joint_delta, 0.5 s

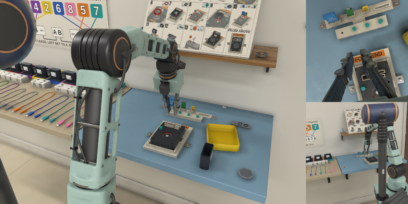R joints -28 17 -12 94 4 51 2, 566 175 78, 31 9 -95, 24 -97 -2, 20. Torso joints 143. Base. Camera -148 -317 578, 68 56 -48, 63 -77 -1

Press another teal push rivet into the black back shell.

R533625509345523529477500 B500500500
